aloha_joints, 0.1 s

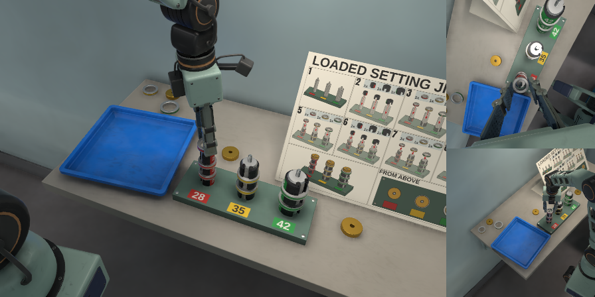R joints 15 12 -13 121 0 43 33, 390 -195 155, 4 -7 -100, -87 -49 0, 39. Torso joints 347. Base. Camera -133 -333 653, 70 14 -70, 22 -98 2
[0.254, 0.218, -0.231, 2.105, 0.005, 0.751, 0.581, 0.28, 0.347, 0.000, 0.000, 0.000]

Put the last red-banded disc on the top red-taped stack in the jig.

[0.254, 0.222, -0.231, 2.107, 0.006, 0.745, 0.580, 0.21, 0.347, 0.000, 0.000, 0.000]
